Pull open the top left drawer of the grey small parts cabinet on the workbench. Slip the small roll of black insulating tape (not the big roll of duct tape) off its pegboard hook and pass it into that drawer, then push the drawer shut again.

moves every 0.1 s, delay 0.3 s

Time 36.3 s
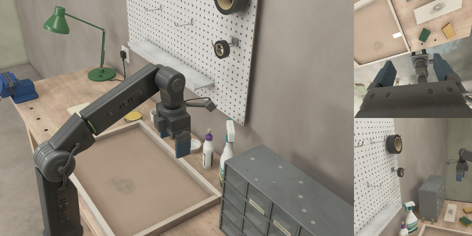C533 R500661459505600503543501410086

R538541506504496492500
R537540506504496493500
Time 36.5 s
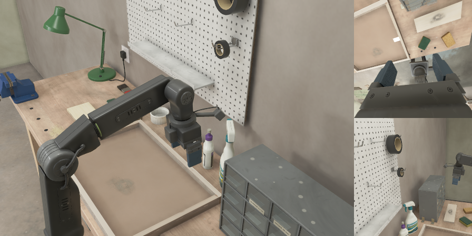C533 R508670461510599505545500411083

R536540506504496493500
R535538505504497493496
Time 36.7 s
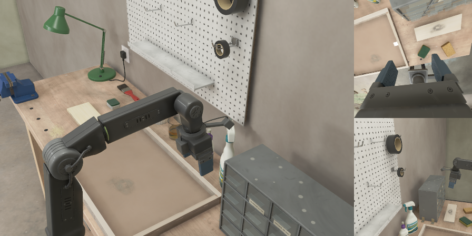C533 R516679462515598509548500412079

R529530505503497494500
R520520503502498496500
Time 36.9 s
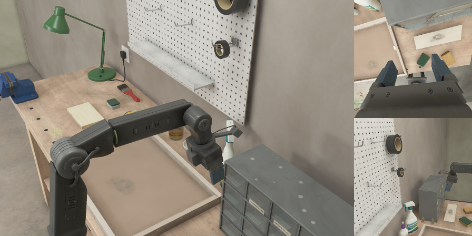C533 R524687463519597512551501414079

R510511502
hold
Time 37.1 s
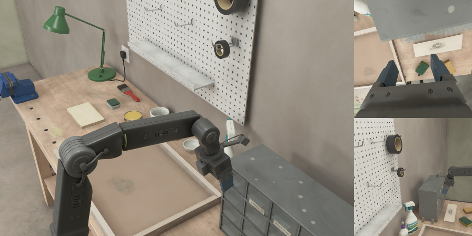C533 R531695464524596515553500415075

hold
R501500501500500500493
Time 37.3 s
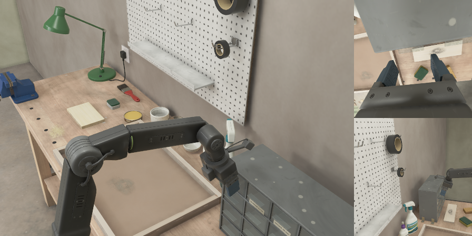C533 R535699464526595517554500416075

R503503503
R506506505500500500486
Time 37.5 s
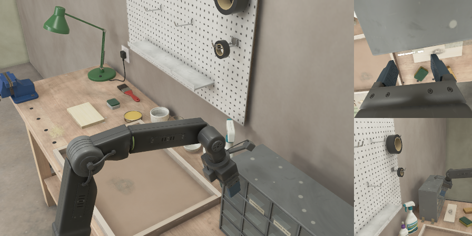C533 R535699464526595517554500416075

R507508505
R507507505
